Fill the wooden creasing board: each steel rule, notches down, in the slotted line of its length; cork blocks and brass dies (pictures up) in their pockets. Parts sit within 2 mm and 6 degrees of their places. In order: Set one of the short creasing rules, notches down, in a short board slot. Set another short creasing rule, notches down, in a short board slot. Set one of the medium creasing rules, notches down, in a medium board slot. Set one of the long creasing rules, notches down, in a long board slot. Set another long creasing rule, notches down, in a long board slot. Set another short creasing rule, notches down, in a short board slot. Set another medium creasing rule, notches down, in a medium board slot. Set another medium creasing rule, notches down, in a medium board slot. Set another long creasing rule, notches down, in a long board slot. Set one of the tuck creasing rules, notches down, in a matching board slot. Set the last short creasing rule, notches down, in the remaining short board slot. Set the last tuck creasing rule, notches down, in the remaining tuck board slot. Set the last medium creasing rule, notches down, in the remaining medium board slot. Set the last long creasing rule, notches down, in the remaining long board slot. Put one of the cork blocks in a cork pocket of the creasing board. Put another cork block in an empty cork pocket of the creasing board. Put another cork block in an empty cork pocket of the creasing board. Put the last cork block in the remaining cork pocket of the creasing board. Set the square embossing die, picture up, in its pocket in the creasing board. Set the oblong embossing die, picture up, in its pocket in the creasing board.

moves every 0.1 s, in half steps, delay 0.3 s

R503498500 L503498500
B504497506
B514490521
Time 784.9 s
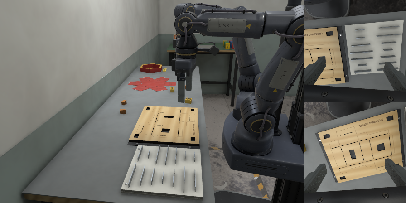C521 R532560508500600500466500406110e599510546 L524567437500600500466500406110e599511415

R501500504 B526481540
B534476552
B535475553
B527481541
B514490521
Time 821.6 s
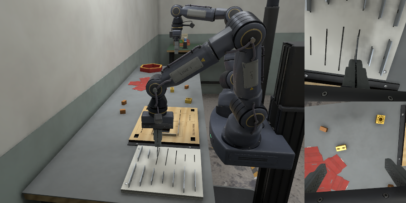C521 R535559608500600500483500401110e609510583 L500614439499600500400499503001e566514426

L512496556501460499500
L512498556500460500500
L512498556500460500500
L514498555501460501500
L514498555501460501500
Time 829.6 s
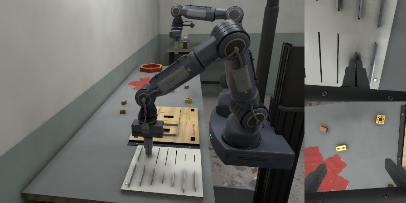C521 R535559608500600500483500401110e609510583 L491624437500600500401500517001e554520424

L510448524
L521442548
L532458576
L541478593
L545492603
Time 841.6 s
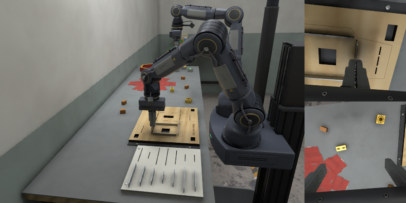C521 R535559608500600500483500401110e609510583 L495620485500600500401500516001e543520439

L501510499
L501512499
L501512499
L501508499
hold
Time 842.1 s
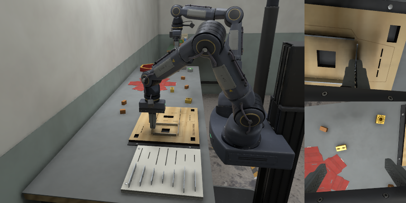C521 R535559608500600500483500401110e609510583 L495623485500600500401500516001e542521439

hold
L501500499500502500513
hold
L501500499500500500500
hold
hold
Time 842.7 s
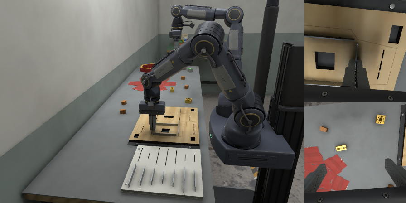C521 R535559608500600500483500401110e609510583 L495625485500600500401500517001e541521440

hold
L503494500
L501478499
L505462489
L519456454
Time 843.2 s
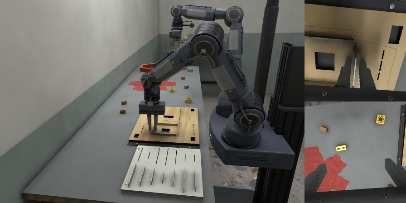C521 R535559608500600500483500401110e609510583 L495625485500600500401500516014e541521440

L533462417
L541478395
L544492389
L545498385
L545498388
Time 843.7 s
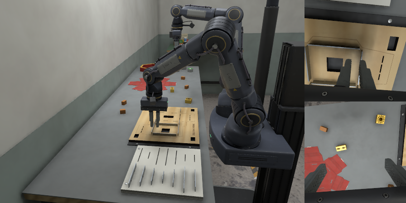C521 R535559608500600500483500401110e609510583 L501616471500600501401499516014e555516432

L545498388
L545500388
L545500388
L545500388
L545498388
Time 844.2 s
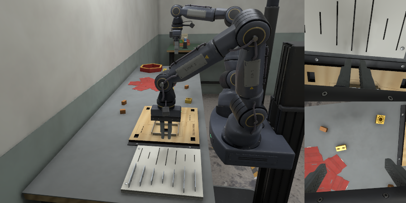C521 R535559608500600500483500401110e609510583 L511616445500600501401500516014e574512426

L546498386
L543500386
L541508395
L535522412
L526534439
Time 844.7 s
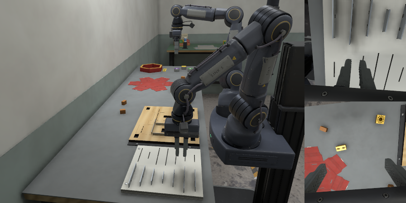C521 R535559608500600500483500401110e609510583 L522616416500600501401500516014e584510427

L514536466
L505530489
L501516501
hold
hold
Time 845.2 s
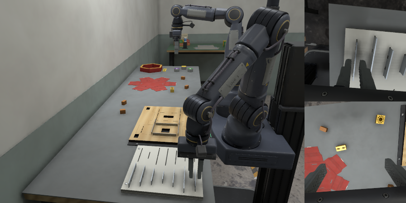C521 R535559608500600500483500401110e609510583 L528623399500600501401500516014e579512425

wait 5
L501498501500500500486
hold
hold
L503500500
hold
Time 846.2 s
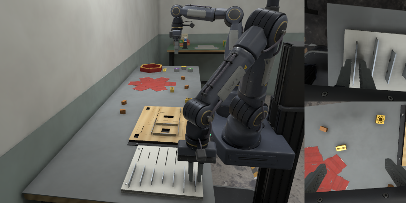C521 R535559608500600500483500401110e609510583 L528624399500600500401500516014e579512425

hold
L503494500
L503480500
L502462507
L502446530
